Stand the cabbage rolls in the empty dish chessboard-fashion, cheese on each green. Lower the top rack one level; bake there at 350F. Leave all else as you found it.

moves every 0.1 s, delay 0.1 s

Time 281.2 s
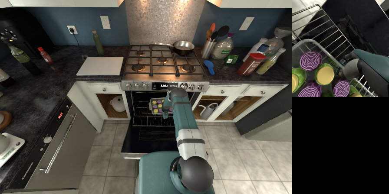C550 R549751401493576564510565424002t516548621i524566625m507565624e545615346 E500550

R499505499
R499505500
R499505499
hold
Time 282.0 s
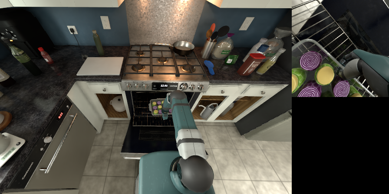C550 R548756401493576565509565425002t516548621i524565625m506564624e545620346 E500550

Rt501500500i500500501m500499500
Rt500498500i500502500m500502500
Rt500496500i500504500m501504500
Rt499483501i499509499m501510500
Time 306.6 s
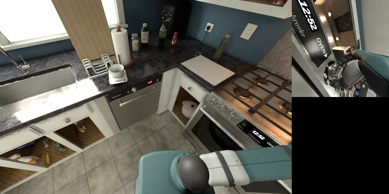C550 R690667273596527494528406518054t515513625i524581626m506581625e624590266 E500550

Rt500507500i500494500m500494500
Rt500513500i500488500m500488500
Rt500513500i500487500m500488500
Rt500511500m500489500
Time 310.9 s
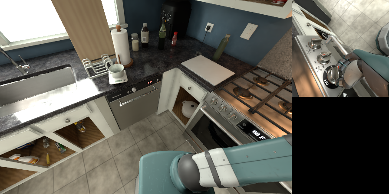C550 R689667271589527536489591459032t505521623i525568625m506567624e599553264 E500550

R502500503515516505500t520537488i496483495m499486494
R503500501509510504500t519538487i496481494m499485494
Rt518539486i497481493
hold
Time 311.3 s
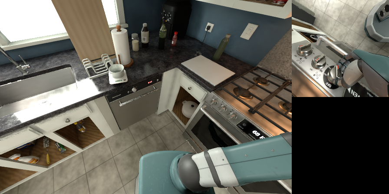C550 R689667272593528526479594474033t510520624i524569626m505567624e598552265 E500550

R504500499
hold
hold
hold
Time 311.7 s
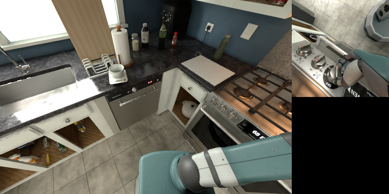C550 R689667272593528526479594474033t511520624i525569625m505567624e598552265 E500550

R504500499503504502500
R504500500505507504500
R504500500506508504500t517540485i496480493m500486494
R504500499506508504500
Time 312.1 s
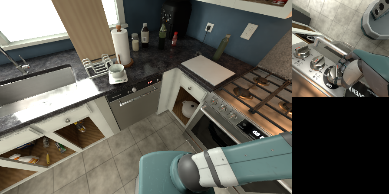C550 R689667272593530521473595481033t512520624i524570625m505567623e597552266 E500550

R504500499504506503500
R504500498
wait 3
Rt508521495i499489497m501493498
Rt501500500i500499500m500499500
Rt500498500i500502500m500502500
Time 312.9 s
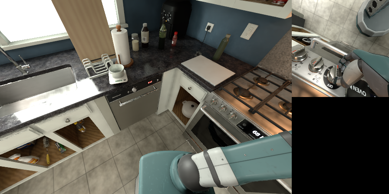C550 R689667272593532517470594486034t513519624i523570625m504567623e597552266 E500550

Rt501496500i500504500m500504500
Rt502492500i500511500m500511501
Rt502492500m501515501
Rt502496500i500506500m502510501
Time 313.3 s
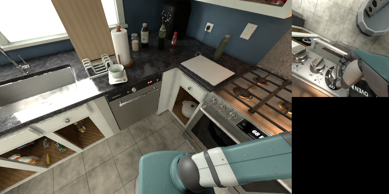C550 R690667272593532517470594486049t514512624i523578626m504575624e597552266 E500550

Rt501501500m502504501
R494498496
R483494490500501499500
R475490484497498496500
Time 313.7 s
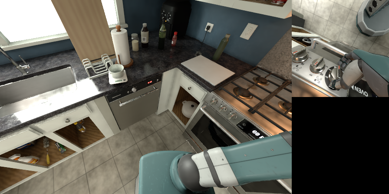C550 R689667271593532517470594486055t515511624i523581626m506582625e596552266 E500550

R472489481491492493500
R473490481486486491500
R476491482482483490500
R479492483479482490500
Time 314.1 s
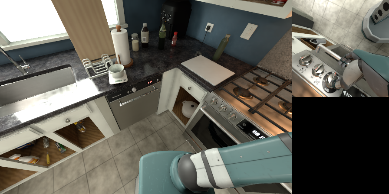C550 R678662264594526523481594472055t515512624i523581626m506582625e589546262 E500550

R480492483478483490500
R480492484478485491500
R482492486480487493500i501500500
R488494490485491495500
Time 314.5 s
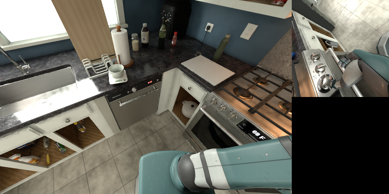C550 R667658258589523540507579439055t515512624i523581626m506582625e584543258 E500550

R495498496
R499500499
hold
hold
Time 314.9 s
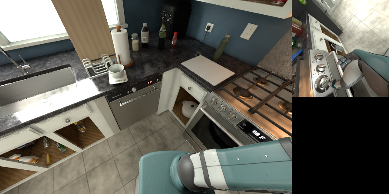C550 R665657256587524543513572432055t515512624i524581626m506582625e584543258 E500550

hold
hold
hold
hold
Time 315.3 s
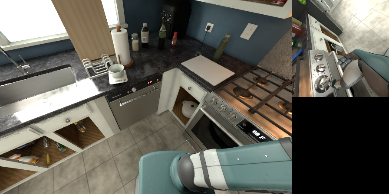C550 R665657256587524543513573432055t515512624i524581626m506582625e584543258 E500550

hold
hold
hold
hold
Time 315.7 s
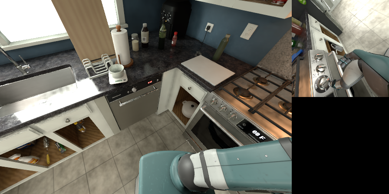C550 R665657256587524543513573432055t515512624i524581626m506582625e584543258 E500550

done
